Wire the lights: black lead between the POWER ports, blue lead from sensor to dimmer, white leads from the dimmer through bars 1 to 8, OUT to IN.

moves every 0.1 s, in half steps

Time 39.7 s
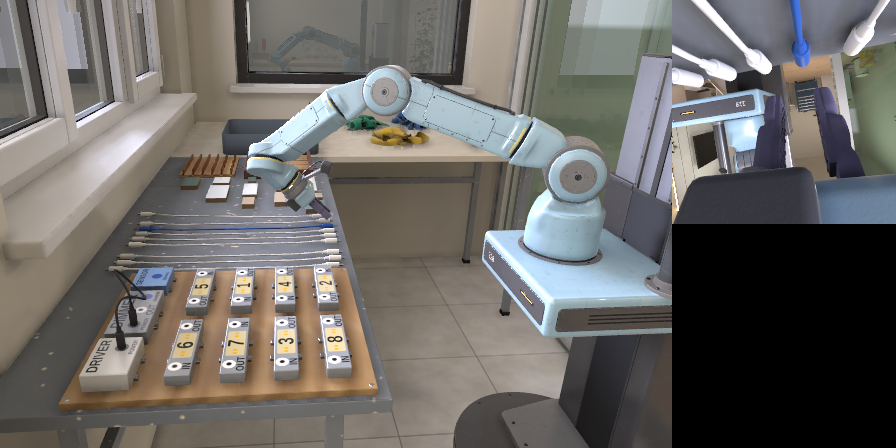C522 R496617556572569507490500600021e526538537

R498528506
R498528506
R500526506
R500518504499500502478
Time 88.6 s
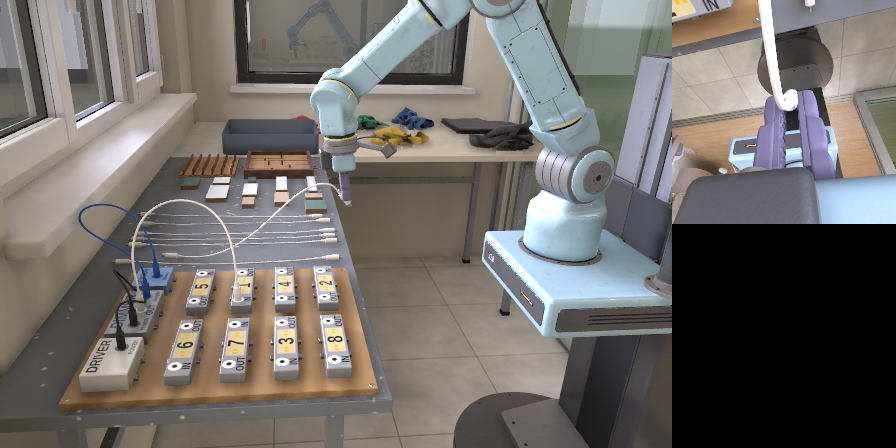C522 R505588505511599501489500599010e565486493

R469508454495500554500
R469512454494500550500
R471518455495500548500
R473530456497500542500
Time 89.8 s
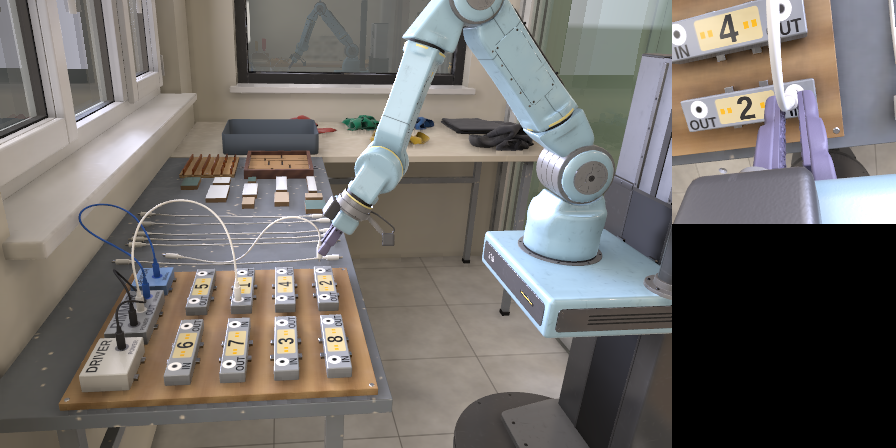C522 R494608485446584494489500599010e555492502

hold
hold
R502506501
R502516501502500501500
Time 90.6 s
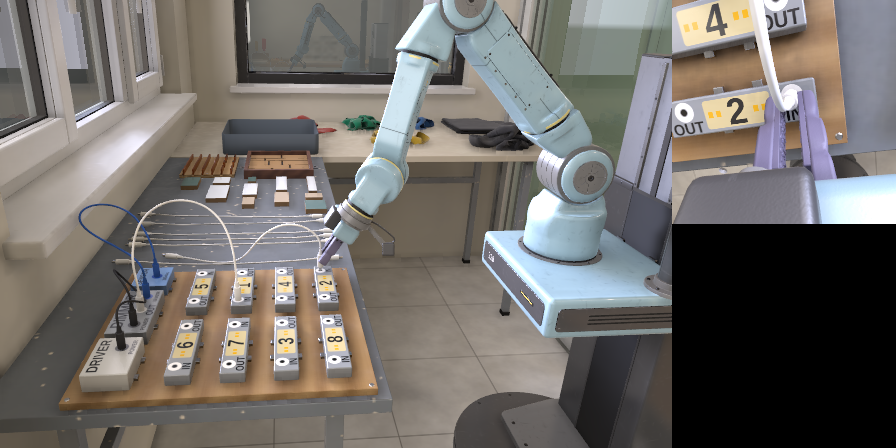C522 R494614485446584494489500599010e551496502

R500524500
R499526502
R499524502
hold
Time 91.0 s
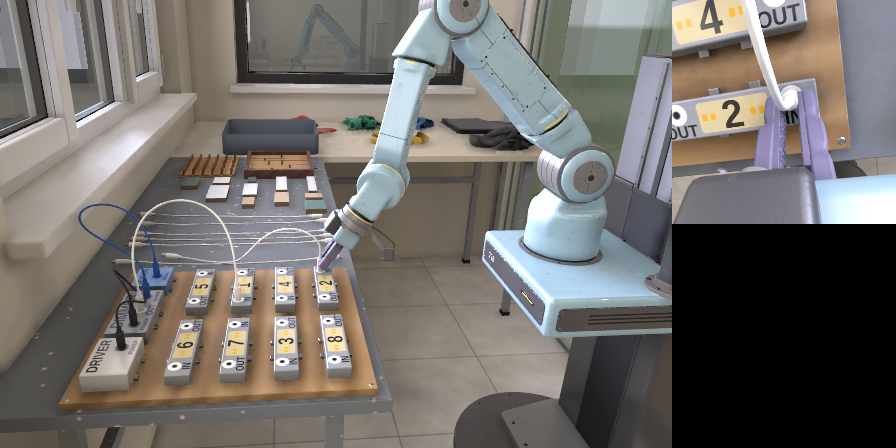C522 R494615485445583494489499599010e549498503

R500510500
R500504500
R500502500
hold
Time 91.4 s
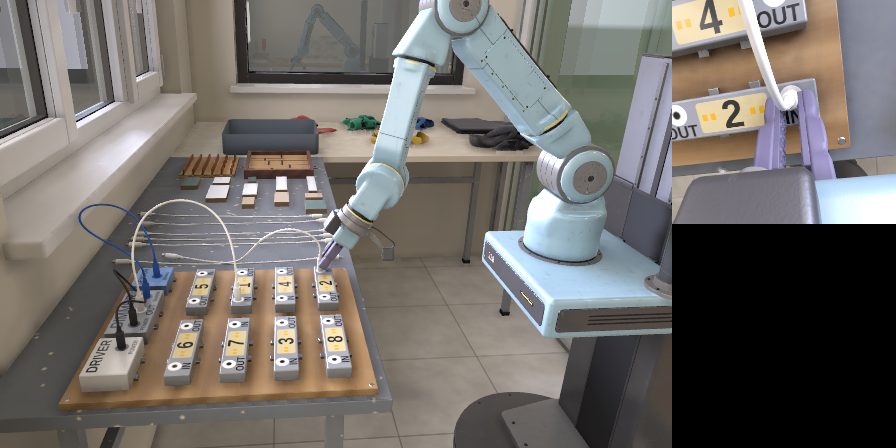C522 R494615485446584494489499599010e549497503

hold
hold
R500502500501500498511
hold
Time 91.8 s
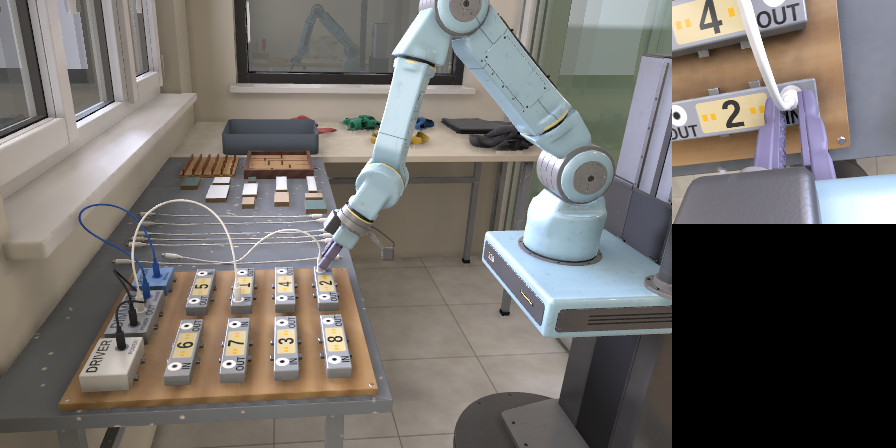C522 R494615485446584494489499599011e549497502

hold
hold
R500500500
R501498498
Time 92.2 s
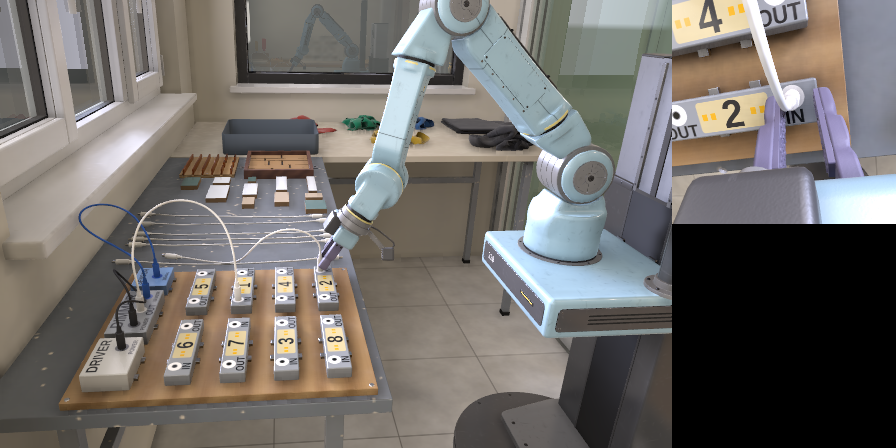C522 R494616485446584495489499599021e549497502

R502494496
R506480496
R510462498
R513434501
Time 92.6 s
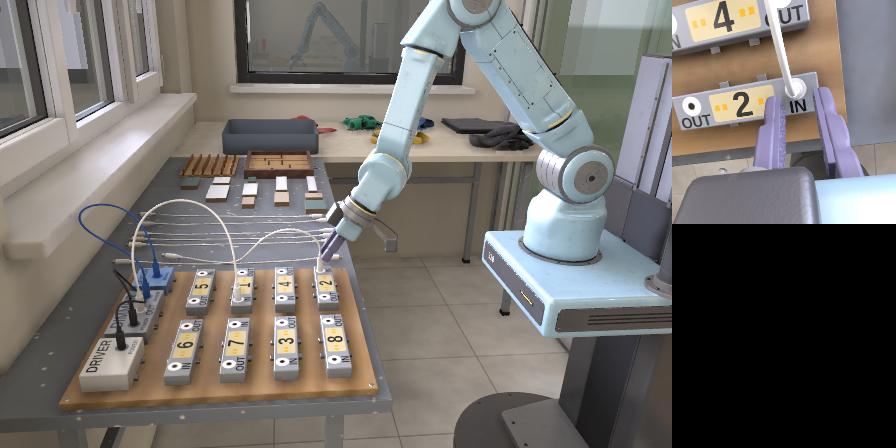C522 R495609485446584495489499599021e553494501

R510414502499496497505
R498418504499486491500
R482438507502474486500
R464468513505462478500
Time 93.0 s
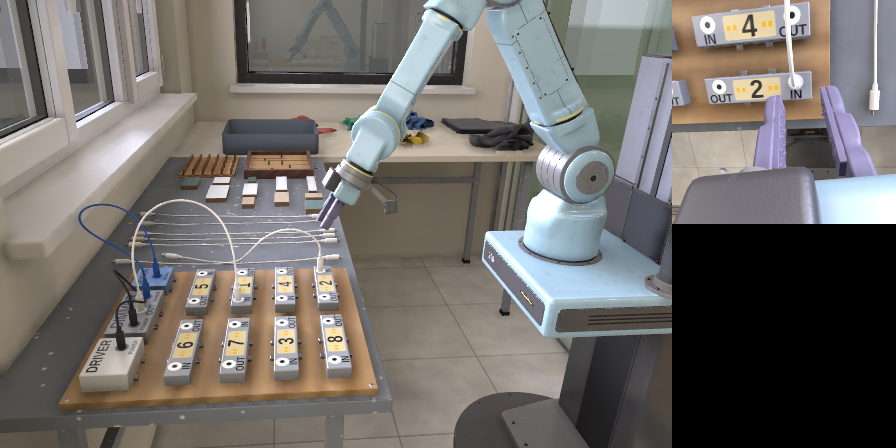C522 R494594486454588488475500597026e566485501

R454488517510450472500
R450502520515444469500
R449504522517444470500
R451502525518444473500
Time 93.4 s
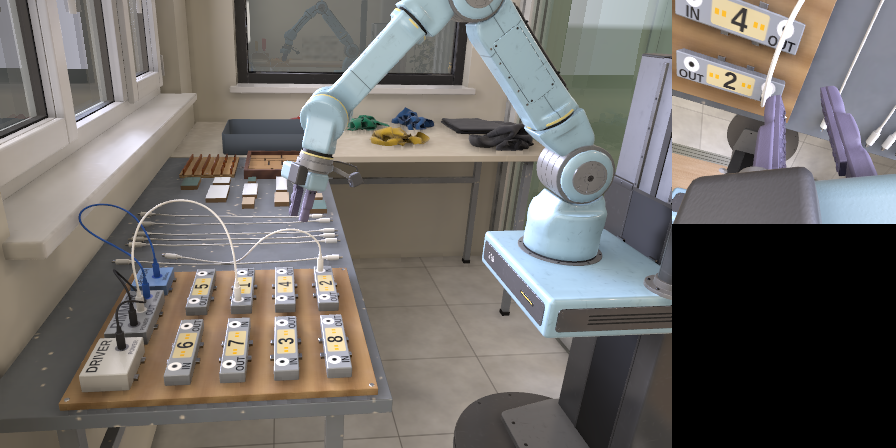C522 R482593490481597486437499578026e556491505

R451502525522444474500
R449502524525446478500
R446502525527444481500
R447502528529444484500
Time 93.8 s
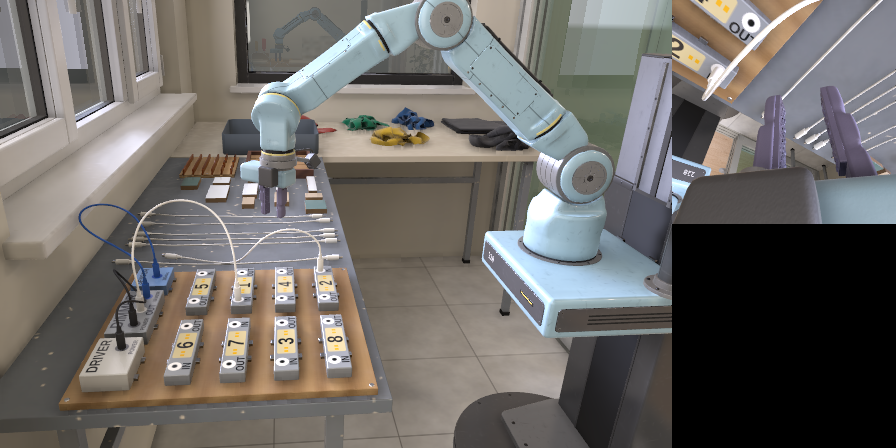C522 R471593496500600501411500545026e544503504

R445500527531444487500
R443500528533444490500
R441500527533444494500
R441502527533444499500
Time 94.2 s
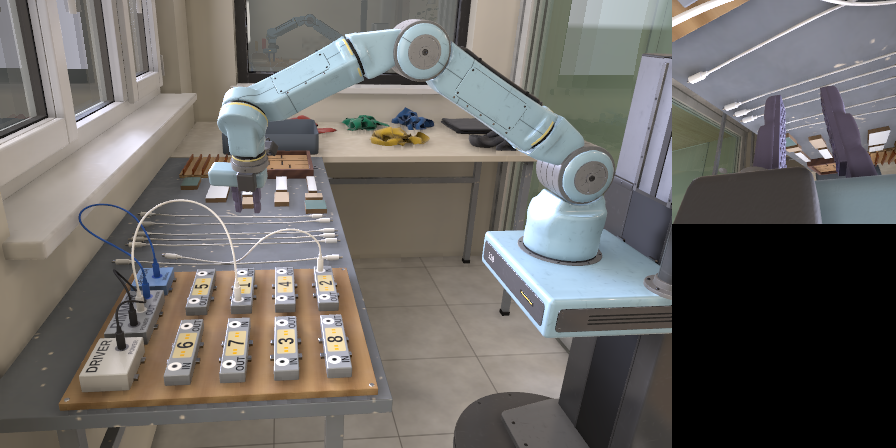C522 R458593502501597526400500504026e535515500

R439504526534444501500
R437508526533444505500
R434512527533444510500
R435516525531444513500
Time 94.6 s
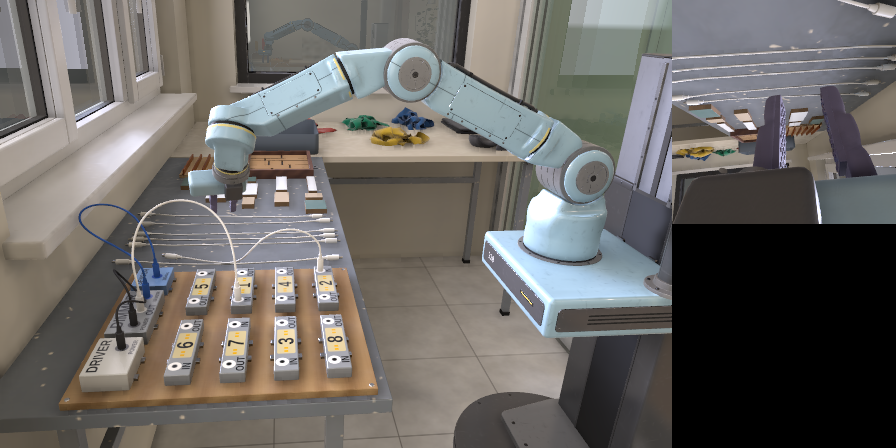C522 R444595508481587546408500462026e530523495

R434520522531442515500
R434520522527444518500
R432518521526442522500
R433518520522442525500
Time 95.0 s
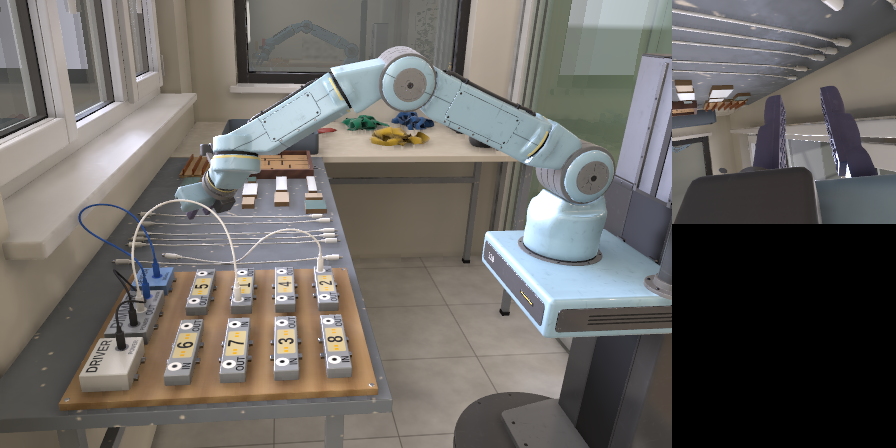C522 R429599513449571548432501427026e529527494

R437518517519444527500
R452518510512458523500
R472518505505472513500e496522474
R478514506504480510500e495526470
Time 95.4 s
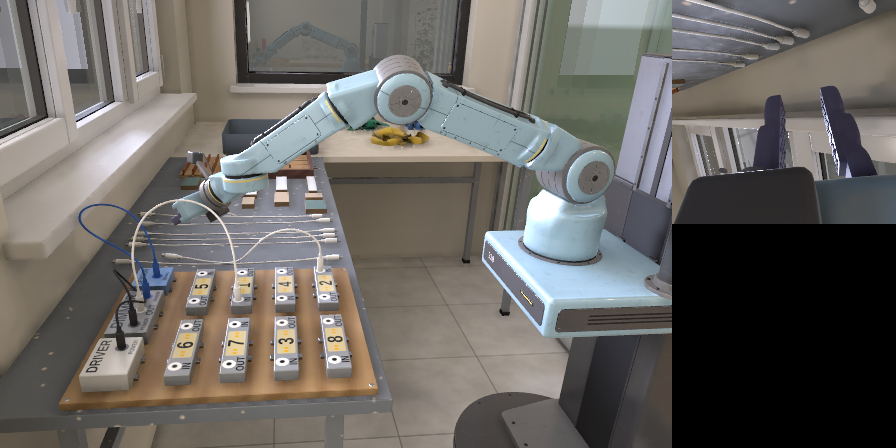C522 R420603515428559536455500410026e527532492

R478516506503480512500
R481520505502482510500
R487530501502486505500
R489540500502490505500
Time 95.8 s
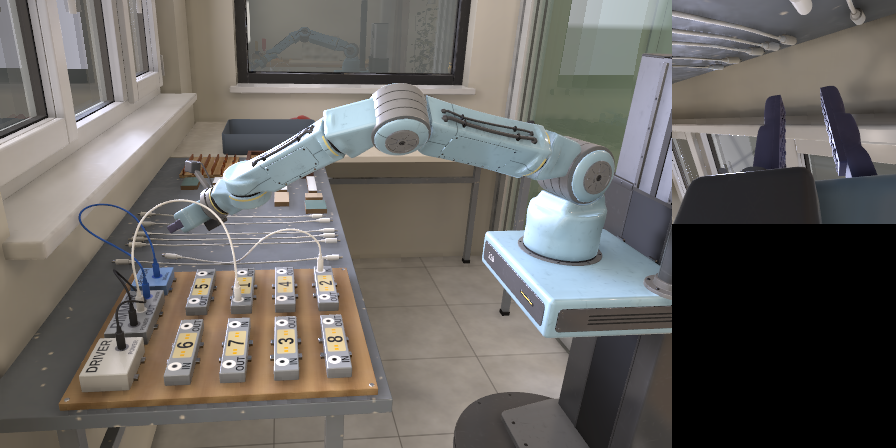C522 R416608516421554528466500406026e526543480

R491542501502494505500
R494534500
R498526504
R500516500500498500500
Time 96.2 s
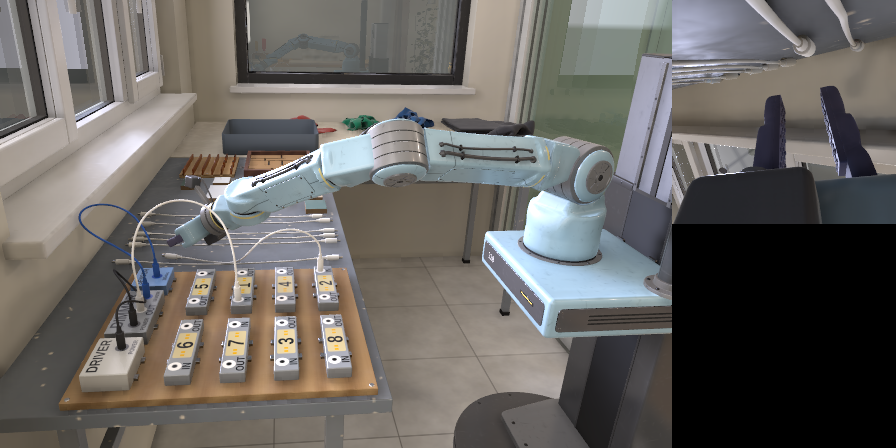C522 R415615516419552527468500405026e525556474

hold
hold
R498512499
R494522498501502498500
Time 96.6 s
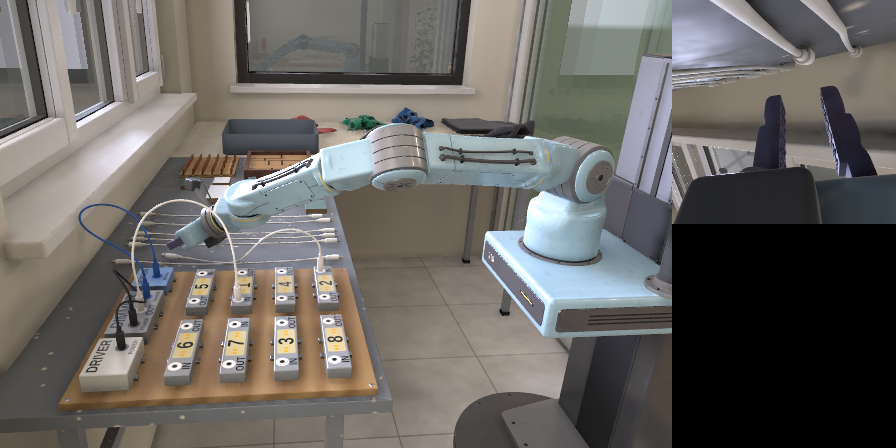C522 R415617516419552526469500405026e525558474

R493530497
R493528497
R493526497
R494518498500500500474
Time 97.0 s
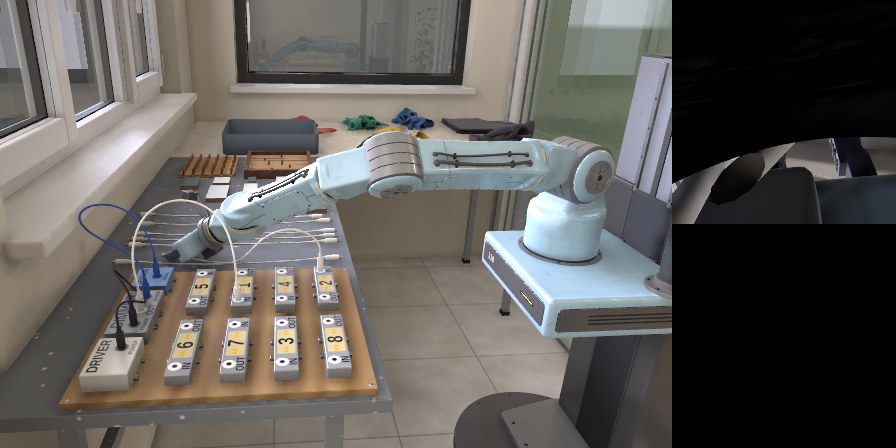C522 R413623515420553527468500405026e524561476

R496508494
R498502490
R497500492
R496500494
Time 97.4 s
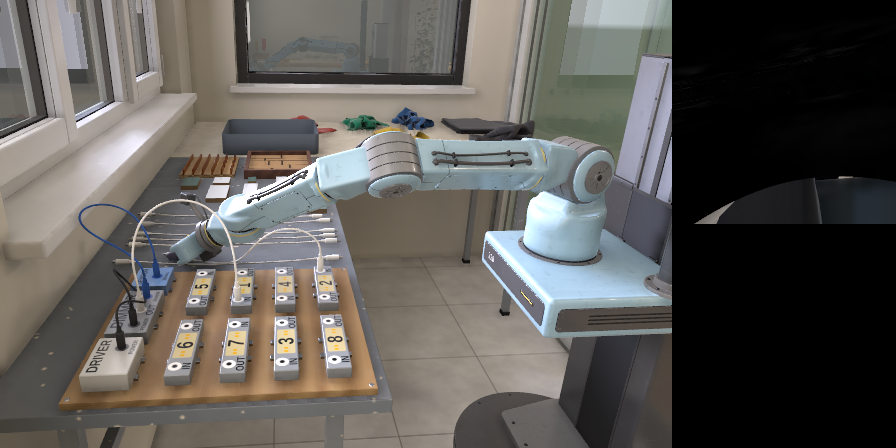C522 R413624514420553527468500405011e523562477

hold
hold
hold
hold
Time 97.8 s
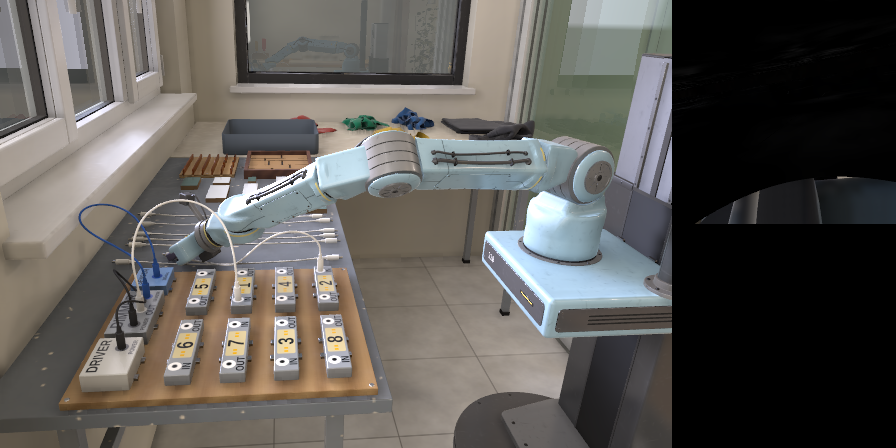C522 R412624513420553527468500405010e523562477

hold
R501486498
R501472498
R504460500499502497500
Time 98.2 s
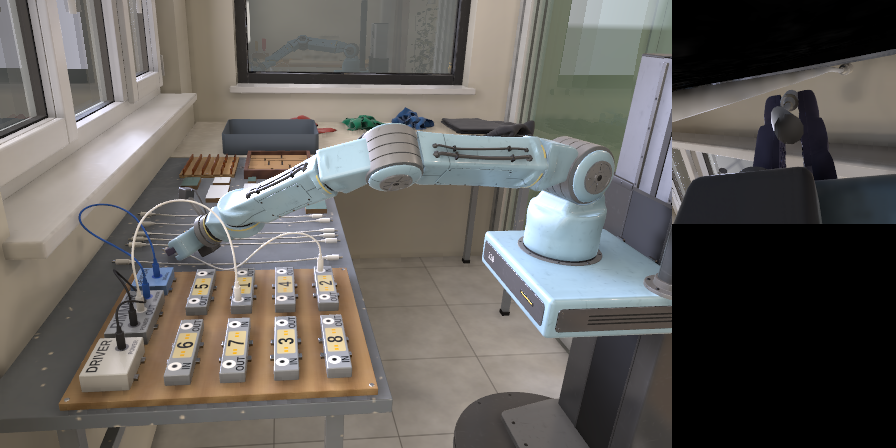C522 R413620513420553527468500405010e523559477

R506454500496504494500
R505446498497504492500e504410569
R509452495496504490500e504428567
R513462490495506487500e503440571
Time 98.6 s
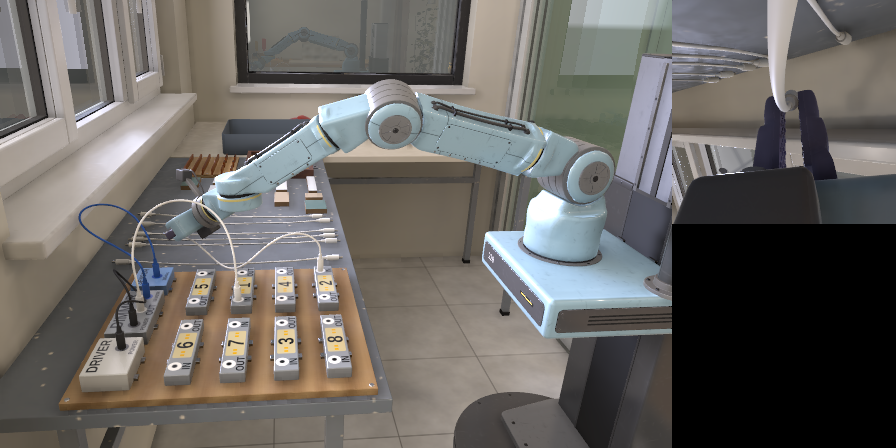C522 R414610512424559529465500406010e524542490

R516464494493508486500
R515468491494508484500
R515470491494508484500
R514468493494508484500
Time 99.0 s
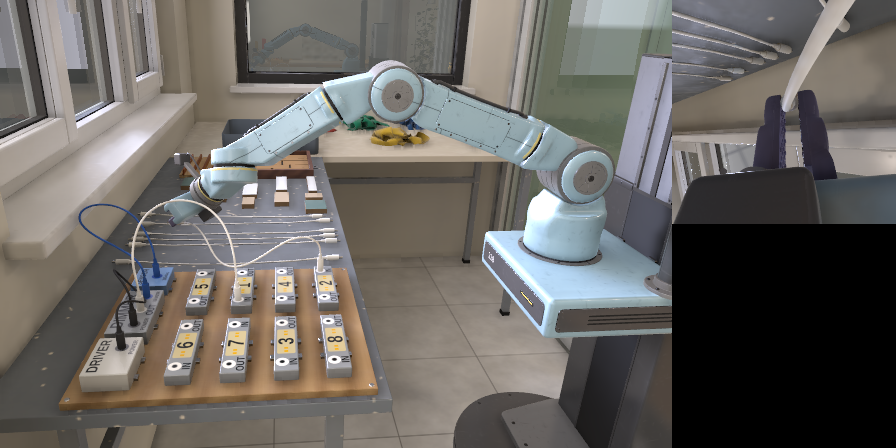C522 R418602511433568530459500409010e525533501

R520460489490512478500
R532446481483518469500
R540438478479522463500
R543450475476524459500
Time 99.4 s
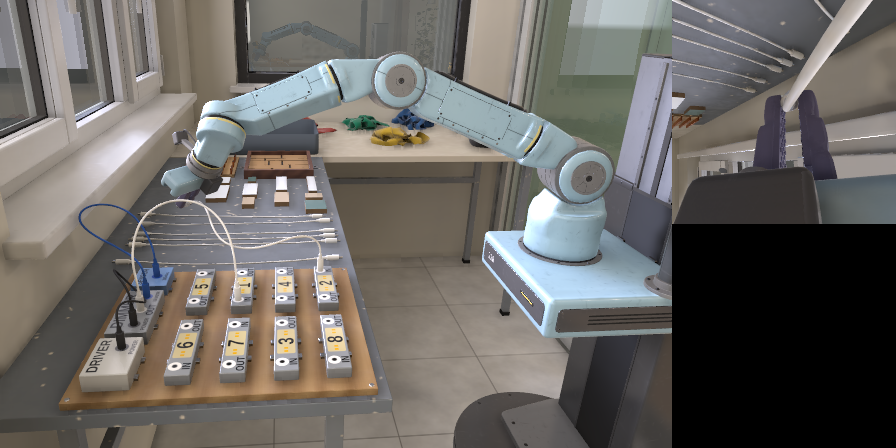C522 R425591507455585528447499415010e526530506

R541468474475524461500
R547482472471524462500
R555494467465526459500
R563502464460530455500
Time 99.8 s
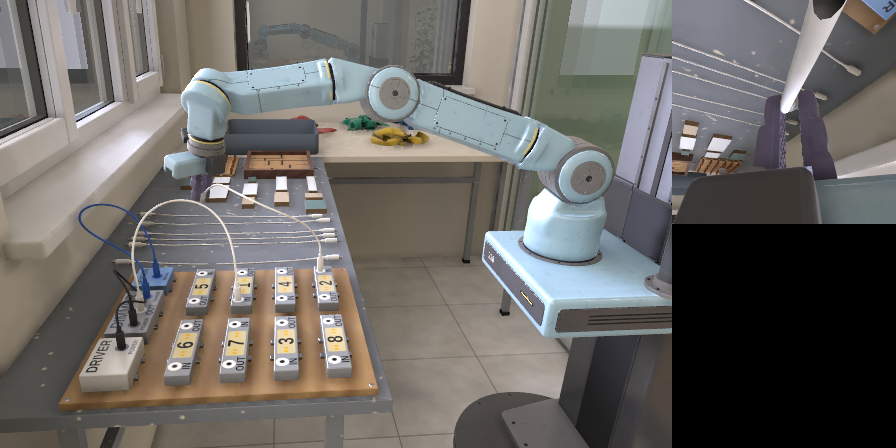C522 R436587500487599510431499427010e524536506

R564510462460532457500
R559514462456532460500
R549514460453530463500
R540522461457528469500
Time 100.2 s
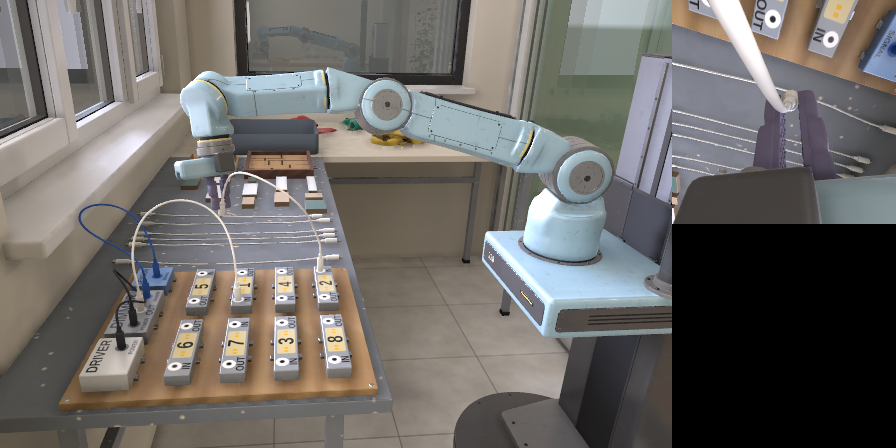C522 R448589491515596476417499445010e521542510

R537532464464524478500
R537536468469520485500
R533546473477516488500
R526564479483512493500
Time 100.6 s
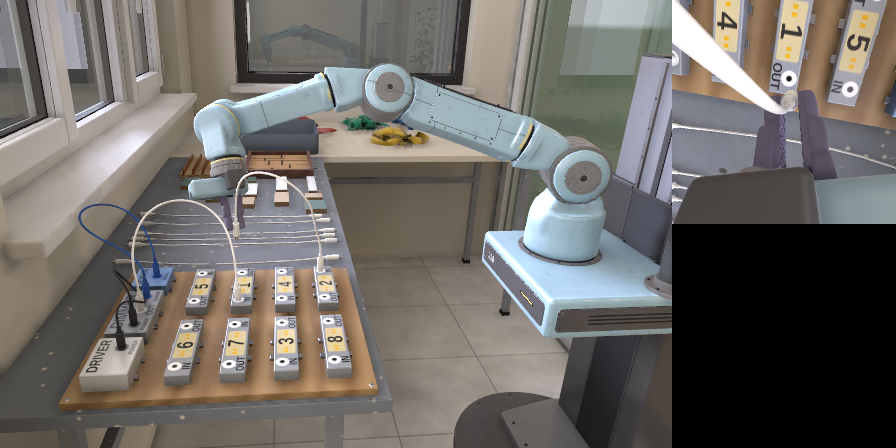C522 R455598484520587454410499457010e523537519

R517568485491506496500
R508552497496502498500
R503532499
hold
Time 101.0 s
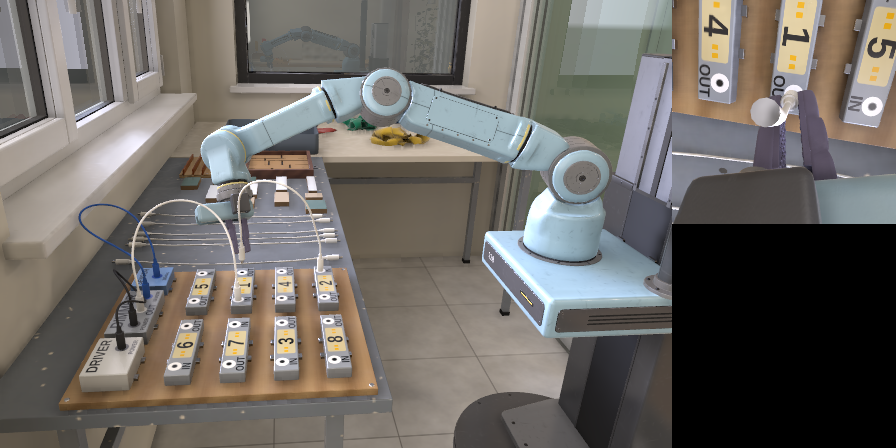C522 R457608483521585451409498458010e523540522

hold
hold
hold
hold
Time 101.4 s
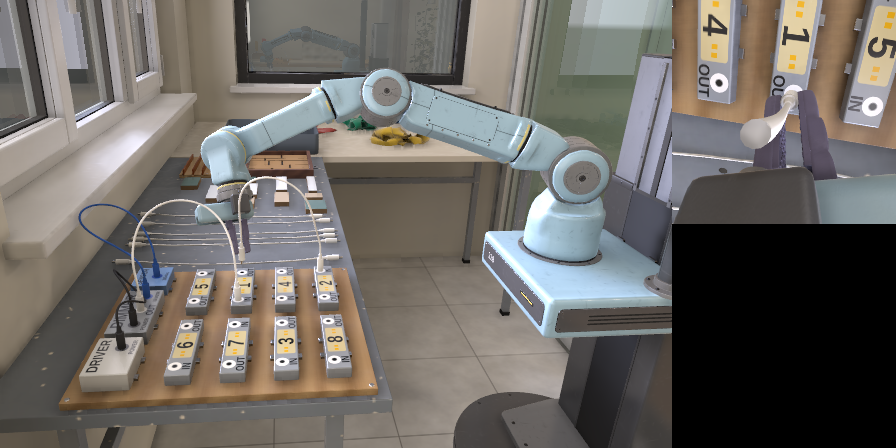C522 R457608483521585452409498458010e523540522

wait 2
R497510501
R497518501501498498500
R499524502
R500526500
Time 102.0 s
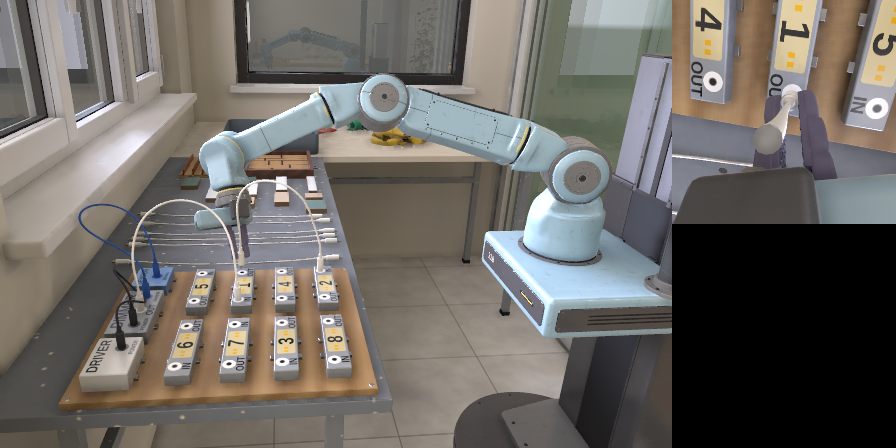C522 R457611483522585452409499458010e522543521

R500526500
R500524500
R500524500
R500530500502500501500
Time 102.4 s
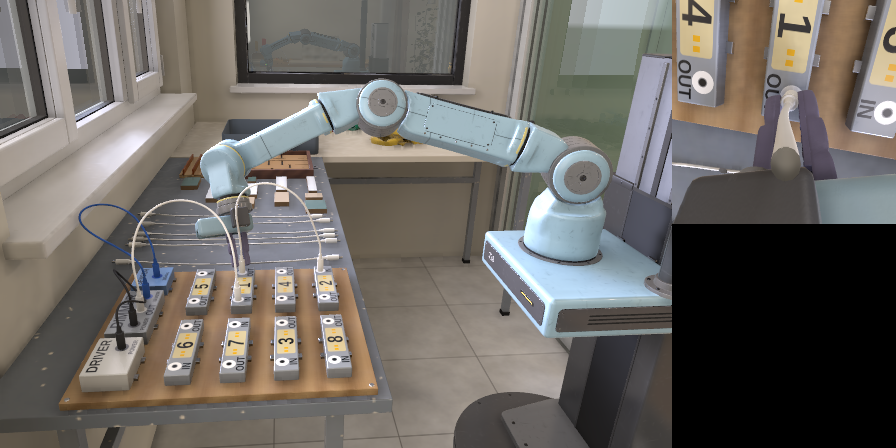C522 R457615483522585451409499458010e521545522

R500526500
hold
R500516500
R500506500
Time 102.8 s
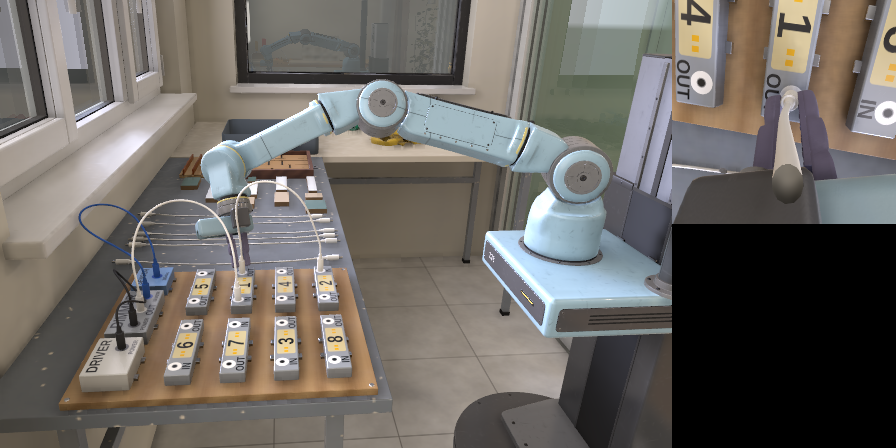C522 R457615483521584451409498458010e521545522

R500504500
hold
hold
R500500500500500500500
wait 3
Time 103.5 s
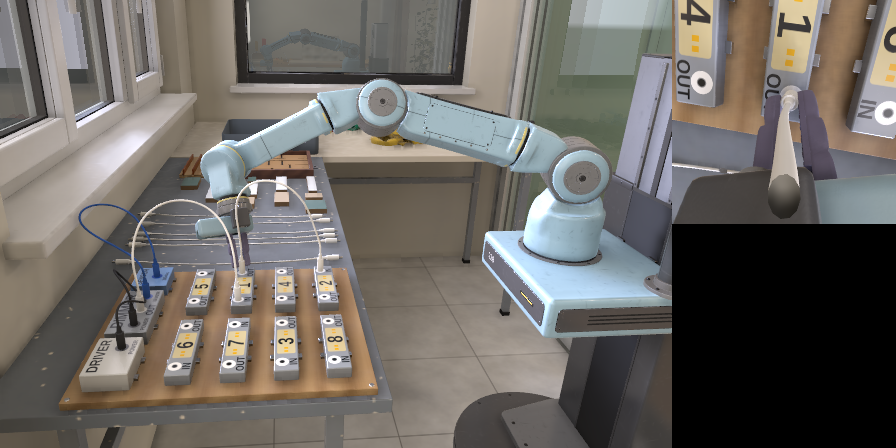C522 R457615483521585452409499458010e521545522

R500502500500500500511
hold
R500502500502500501500
hold
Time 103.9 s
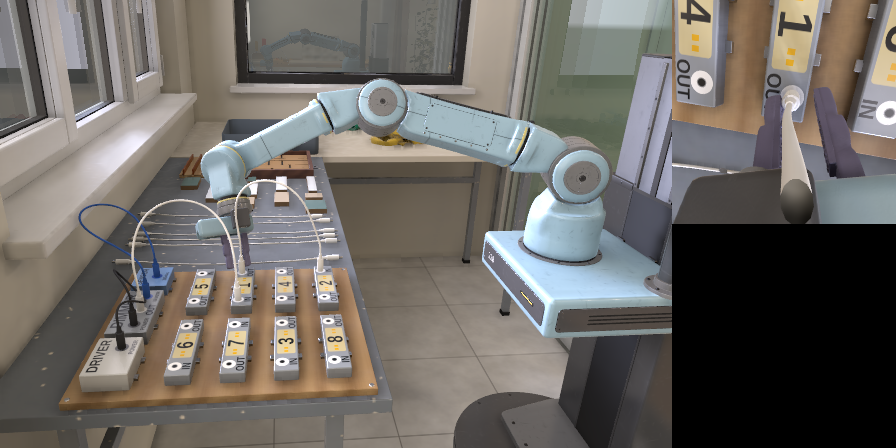C522 R457615483521585452409499458021e521545522

R500500500
R502500501
R503492503
R501478507
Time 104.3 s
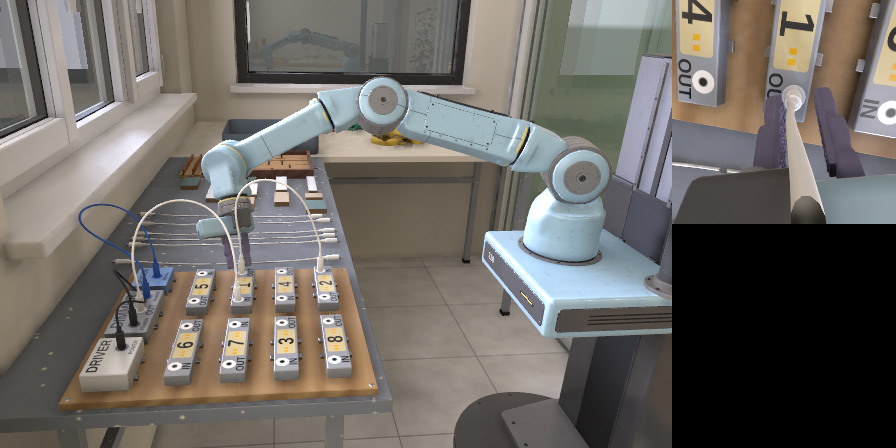C522 R457615484521585452409499458021e522544522

R497458512
R495432513501500498500
R498416514504504500500
R505424513510510502500
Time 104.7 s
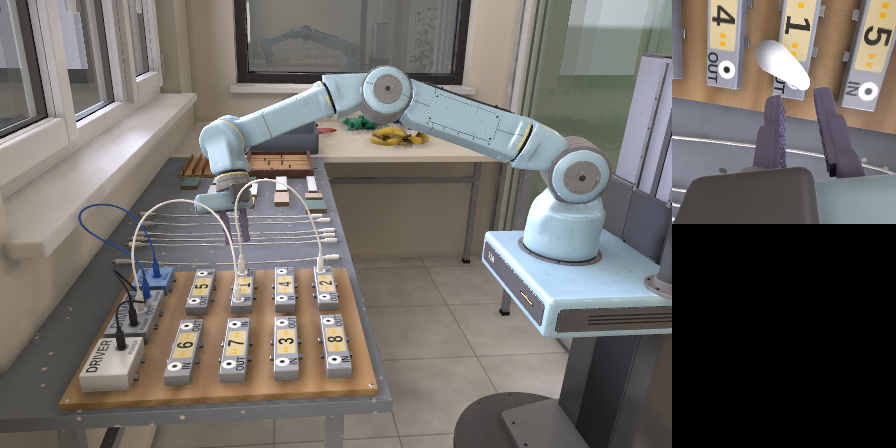C522 R456601486521586453409499459021e524537522

R511442515517520505500
R518472519527534507500
R526490522534544508500
R530498521539546506500
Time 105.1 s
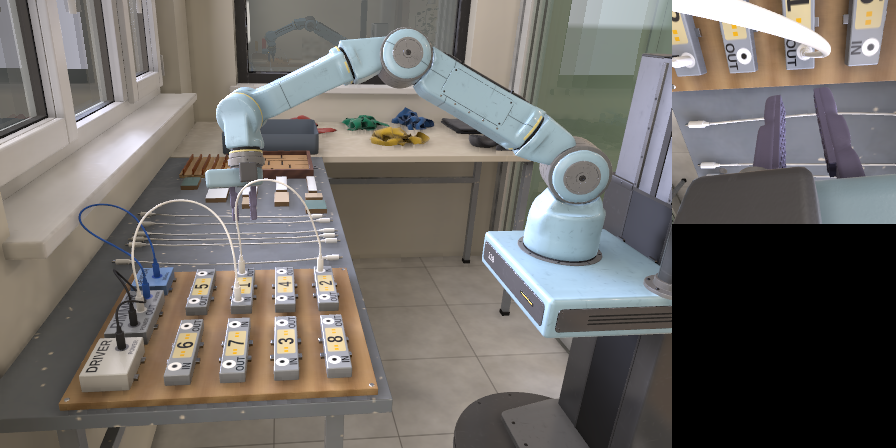C522 R460593490507594467402501481021e533518521

R529500523540546504500
R531502524541548500500
R535502526541548496500
R536500522541548491500
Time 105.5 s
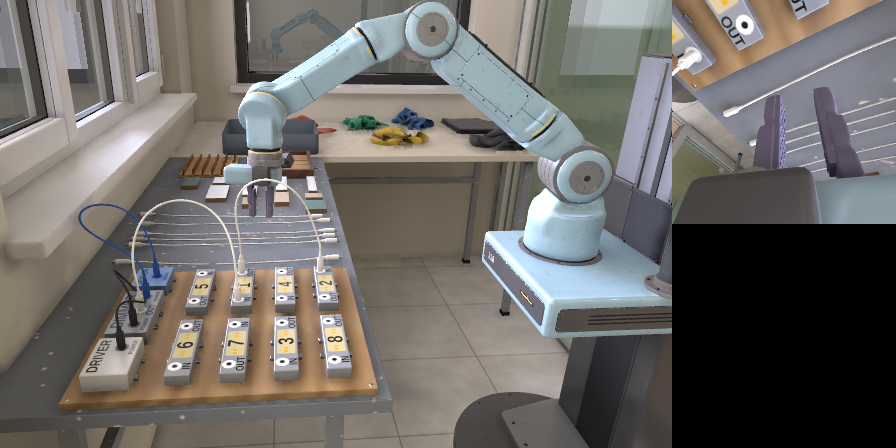C522 R467594496500600496402501518021e540507509

R536498522540548488500
R536500524539548486500
R538502523536548481500
R539504521534546475500
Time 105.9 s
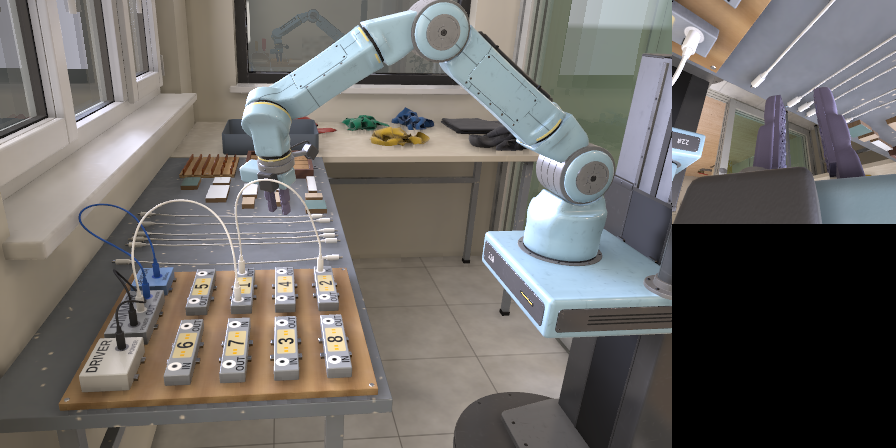C522 R476593501514597522415500553021e541507496

R540508519532546475500
R542516518531548472500
R543522516528548469500
R542526513524548464500
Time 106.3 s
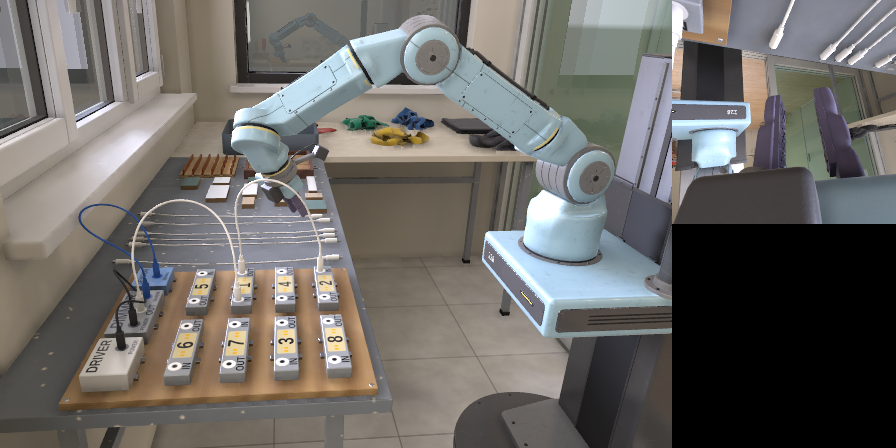C522 R485596506542584533439500580021e536516490

R542524513520548463500
R542524513518548462500
R540526513514546462500
R536532508510540467500
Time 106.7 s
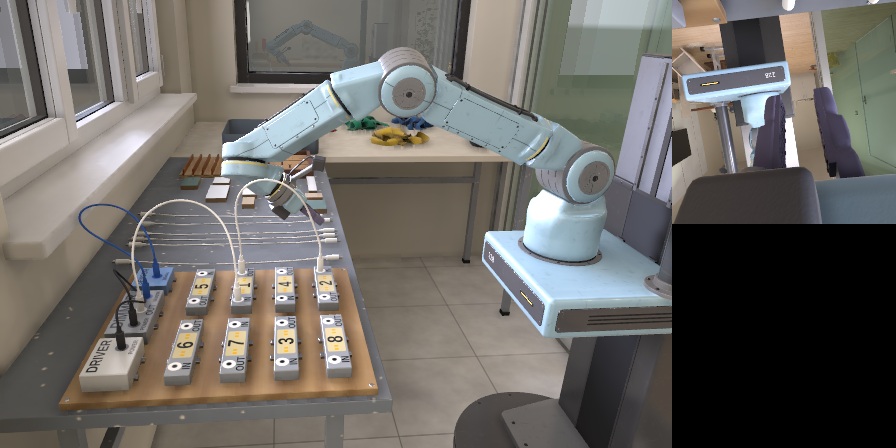C522 R494601508573564522471500596021e528530492

R527542507507534473500
R518554503503522482500
R509558504499510491500
R504546502
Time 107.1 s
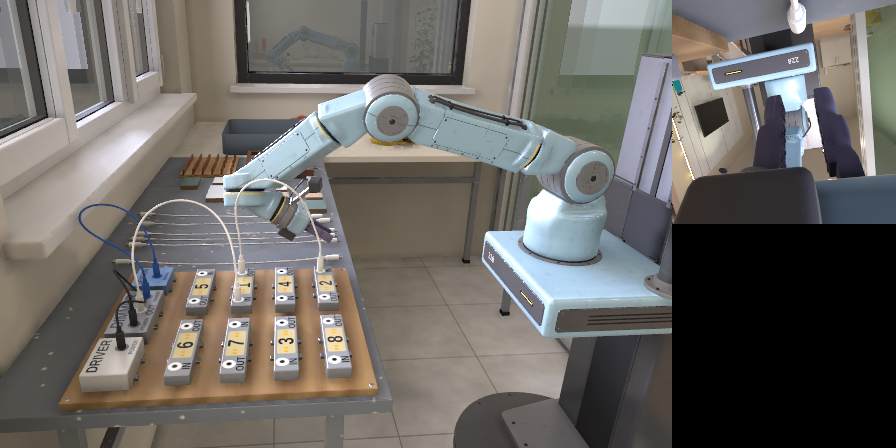C522 R498612509585553510489500599021e523541496

R500530500500500500500
hold
hold
R500500500
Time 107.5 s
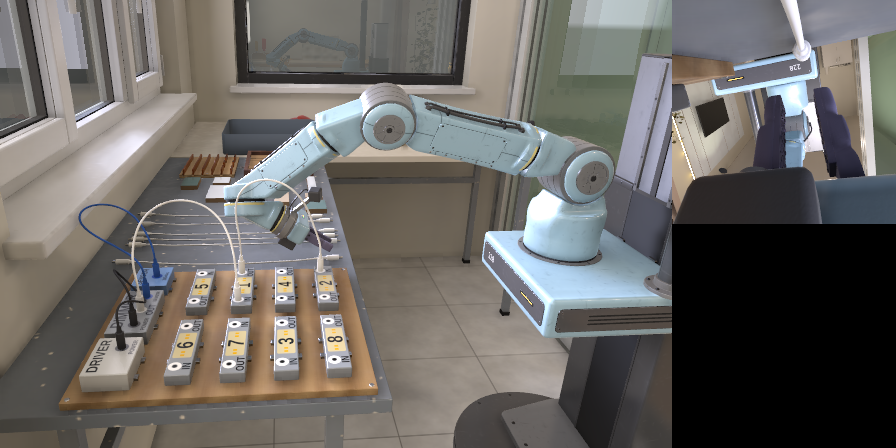C522 R498616509585553510489500599021e522544496

hold
R502504501
R503514503
R504524506500498500500
R505530509
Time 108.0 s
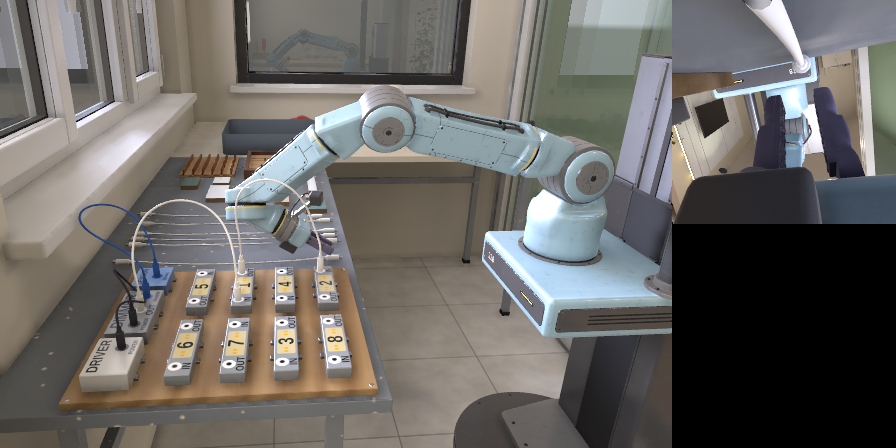C522 R499619510585552510488500599021e521546496

R506528507
R504522506
R502514505500500500479
R500506506
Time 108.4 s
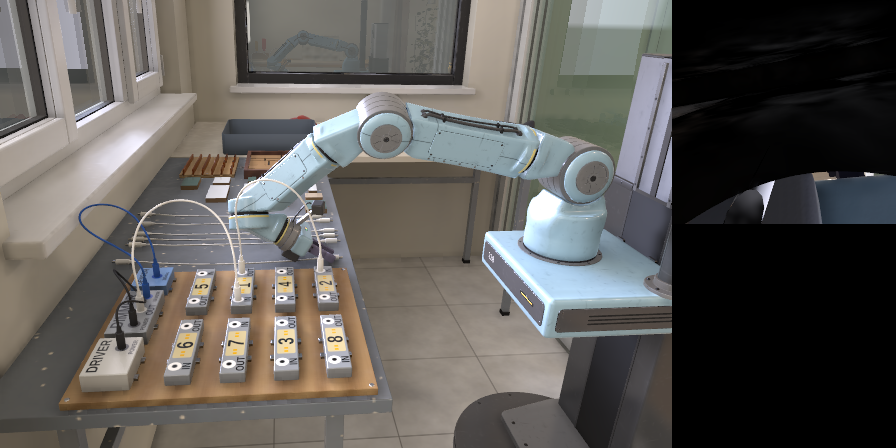C522 R500624512585552510488500599019e521548496

R500500506
R500500504
R498500504
R499500502
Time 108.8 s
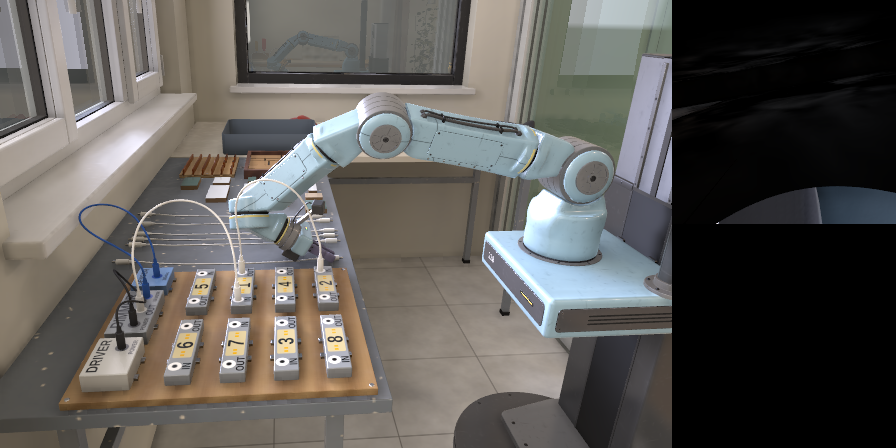C522 R499624513584552510488500599010e521549497

hold
hold
R504488500e504490491
R511472500499500502500
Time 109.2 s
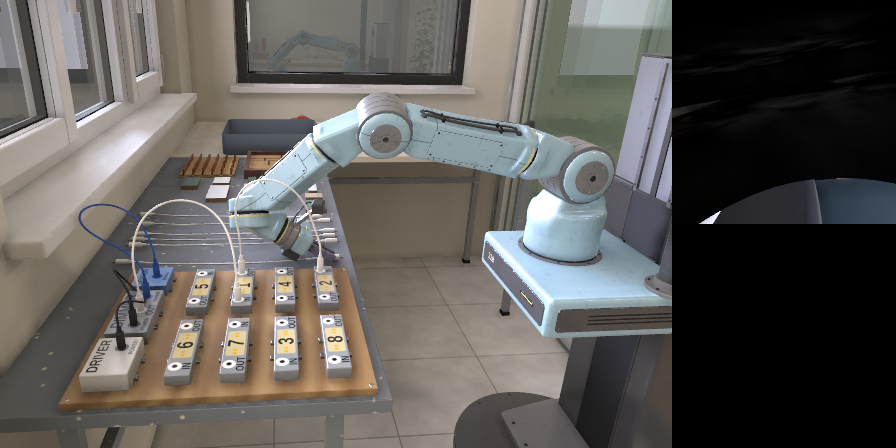C522 R500623513585552510488500599010e521548496

R525448502499500508500
R540428504498500514500
R550418499498500525500e559372468
R554418495497498533500e576366465
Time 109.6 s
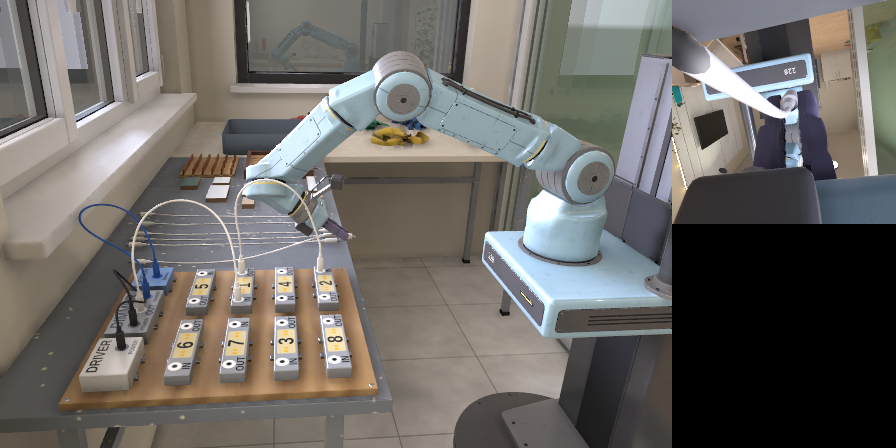C522 R508609513578562509488500599010e529527492

R540420478495498543500e590366471
R516426457493500552500
R492434436494500560500
R477444425493500562500
